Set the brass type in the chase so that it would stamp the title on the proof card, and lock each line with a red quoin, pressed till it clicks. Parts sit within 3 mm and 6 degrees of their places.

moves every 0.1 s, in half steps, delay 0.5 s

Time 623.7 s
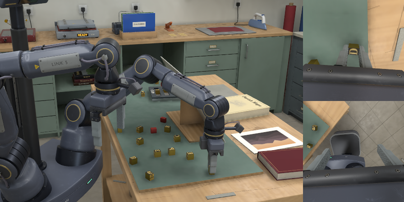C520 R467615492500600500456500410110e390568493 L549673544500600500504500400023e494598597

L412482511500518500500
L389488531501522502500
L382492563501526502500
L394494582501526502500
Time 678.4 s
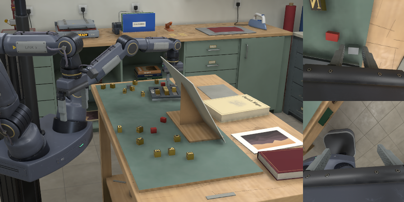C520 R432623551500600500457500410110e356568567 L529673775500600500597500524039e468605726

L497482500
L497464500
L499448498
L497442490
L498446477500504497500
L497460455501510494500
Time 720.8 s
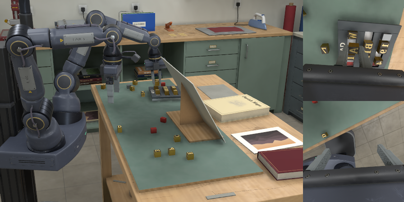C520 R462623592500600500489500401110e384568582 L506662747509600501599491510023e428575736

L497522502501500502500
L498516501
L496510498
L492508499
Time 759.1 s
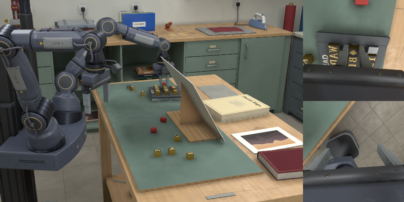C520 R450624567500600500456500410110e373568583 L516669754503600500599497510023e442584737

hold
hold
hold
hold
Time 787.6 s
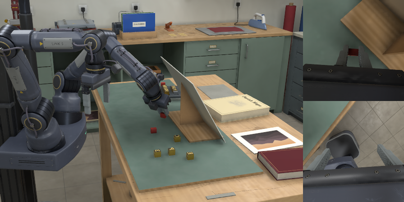C520 R450624566500600501456500410110e373568583 L512664654533581548582500443023e445588680

L460500632500500500500
L461506627
L463510616
L472514584
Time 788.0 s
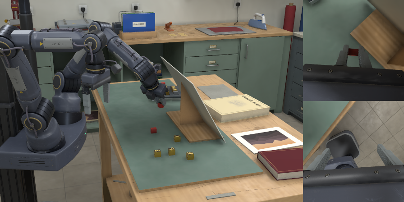C520 R450624566500600501456500410110e373568583 L508658667533581548582500443023e440581689

L481520553
L490534524
L496544508
L498540501
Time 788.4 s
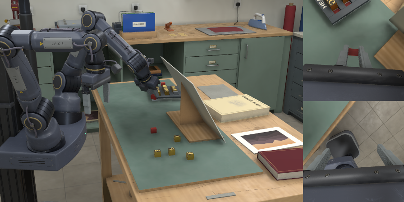C520 R450624567500600501456500410110e373568583 L501658694534581548582500443023e430572708

L498526501
L498510501
hold
hold
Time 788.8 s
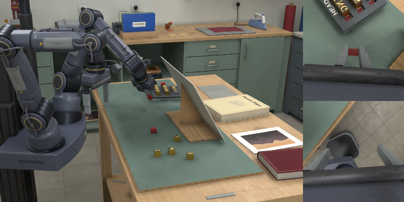C520 R450624567500600501456500410110e373568583 L498664703534581548582500443023e427570714

L500508500e510504503
L500514500
L498516501
L498510501
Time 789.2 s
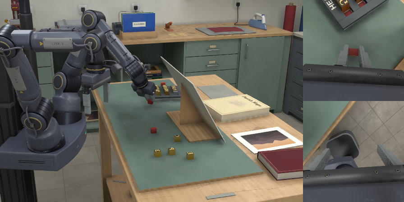C520 R450624567500600501456500410110e373568583 L498669703533581548582500443023e430572712

L498506501
hold
hold
L498500501500500500513
hold
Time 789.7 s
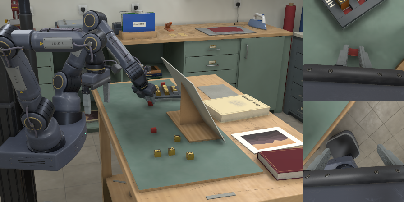C520 R450624567500600501456500410110e373568583 L498671703533581548582500443023e432572712

hold
hold
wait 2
L498492501
L498478501
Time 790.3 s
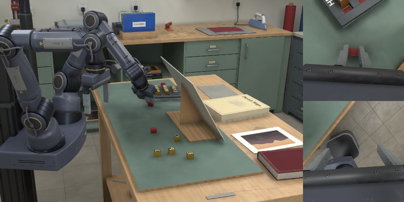C520 R450624567500600501456500410110e373568583 L498672703533581548582500443023e432573711

L497460500499500498504
L499446498
L498448484497494502500
L498460457492486506500
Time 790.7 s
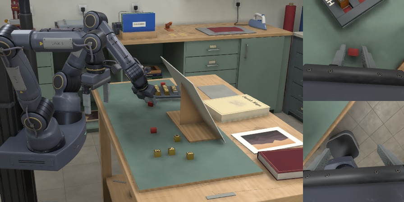C520 R450624567500600501456500410110e373568583 L498672703533581548582500443036e432573711

L500478421484476509500
L501486391477468512500
L501492371472464513500
L499494362471460511500
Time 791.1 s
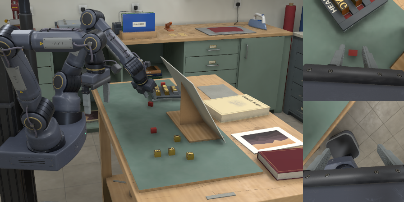C520 R450624567500600501456500410110e373568583 L498664703534581548582499443040e429571714

L502500358469460508500
L504502362467460506500
L504504362468460503500e540542446
L507508362467460502500
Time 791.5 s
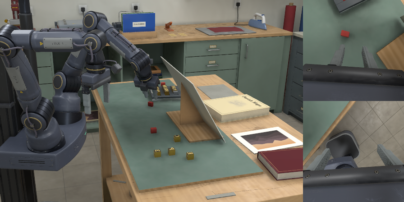C520 R450624567500600500456500410110e373568583 L498659685519589542591500459040e432573708

L507512367467462499500
L508512378470464497500
L504516406478472496500
L502524444486484498500
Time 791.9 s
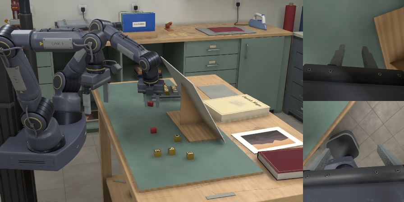C520 R450624566500600500456500410110e373568583 L499659656503597525599500487040e441580695

L502536476493492497500
L501548494
L500548503
L500534503
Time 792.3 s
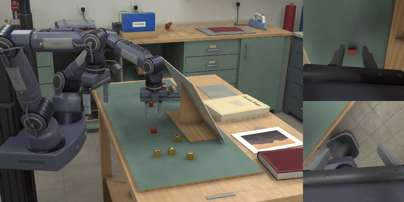C520 R450624566500600501456500410110e373569583 L500661629499600505599500513040e446588683

L500516503
hold
hold
hold
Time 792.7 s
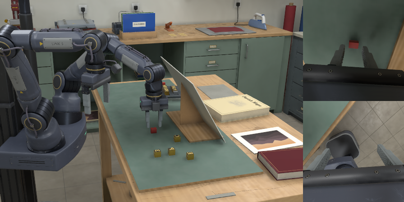C520 R450624566500600501456500410110e373569583 L500670624500600501598500519040e448592679

hold
hold
L500498503
hold
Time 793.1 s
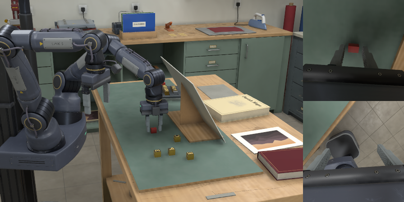C520 R450624566500600501456500410110e373568583 L500673624500600500598500519040e449593679

hold
hold
L497498502498500501460
hold
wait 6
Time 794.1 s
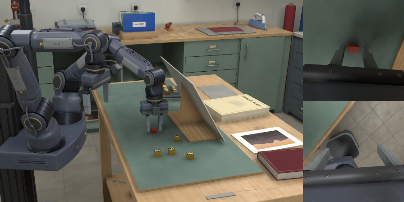C520 R450624566500600501456500410110e373568583 L500673624500600500598500519040e449593680

L500492503
L500480503
L498462501
L498444501
L498442514
